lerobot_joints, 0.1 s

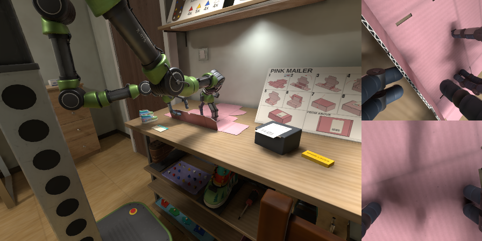R joints -7 28 62 39 -79 102, 637 -87 798, 0 -1 -100, -16 -99 1, 91, tips 0 -55 145, 12 53 146, -12 54 146. L joints -26 -12 108 15 -23 163, 510 -11 860, 49 -30 -82, 69 -45 57, 40, tips 0 29 145, 12 -28 146, -12 -28 146. Torso joints 634. Base. Camera -88 -705 1147, 60 72 -36, 74 -66 -9
{"right_j1.pos": -6.8, "right_j2.pos": 27.8, "right_j3.pos": 61.6, "right_j4.pos": 38.6, "right_j5.pos": -79.5, "right_j6.pos": 101.9, "right_grip.pos": 72, "right_thumb_x.pos": 0.0, "right_thumb_y.pos": -54.7, "right_thumb_z.pos": 145.2, "right_index_x.pos": 11.5, "right_index_y.pos": 53.3, "right_index_z.pos": 146.0, "right_middle_x.pos": -11.5, "right_middle_y.pos": 53.7, "right_middle_z.pos": 146.0, "left_j1.pos": -26.2, "left_j2.pos": -11.9, "left_j3.pos": 108.4, "left_j4.pos": 15.3, "left_j5.pos": -22.6, "left_j6.pos": 163.5, "left_grip.pos": 32, "left_thumb_x.pos": 0.0, "left_thumb_y.pos": 29.0, "left_thumb_z.pos": 145.3, "left_index_x.pos": 11.5, "left_index_y.pos": -28.3, "left_index_z.pos": 146.4, "left_middle_x.pos": -11.5, "left_middle_y.pos": -27.7, "left_middle_z.pos": 146.4, "t1.pos": 634.5, "forward.pos": 0.0, "left.pos": 0.0, "turn_left.pos": 0.0}

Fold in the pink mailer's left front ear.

{"right_j1.pos": -6.7, "right_j2.pos": 27.8, "right_j3.pos": 59.9, "right_j4.pos": 38.7, "right_j5.pos": -78.4, "right_j6.pos": 100.9, "right_grip.pos": 70, "right_thumb_x.pos": 0.0, "right_thumb_y.pos": -52.5, "right_thumb_z.pos": 145.3, "right_index_x.pos": 11.5, "right_index_y.pos": 51.4, "right_index_z.pos": 147.2, "right_middle_x.pos": -11.5, "right_middle_y.pos": 51.7, "right_middle_z.pos": 146.2, "left_j1.pos": -21.4, "left_j2.pos": -12.2, "left_j3.pos": 108.8, "left_j4.pos": 18.4, "left_j5.pos": -27.8, "left_j6.pos": 158.9, "left_grip.pos": 32, "left_thumb_x.pos": 0.0, "left_thumb_y.pos": 29.5, "left_thumb_z.pos": 144.9, "left_index_x.pos": 11.5, "left_index_y.pos": -28.2, "left_index_z.pos": 146.3, "left_middle_x.pos": -11.5, "left_middle_y.pos": -28.1, "left_middle_z.pos": 146.5, "t1.pos": 633.7, "forward.pos": 0.0, "left.pos": 0.1, "turn_left.pos": 0.0}
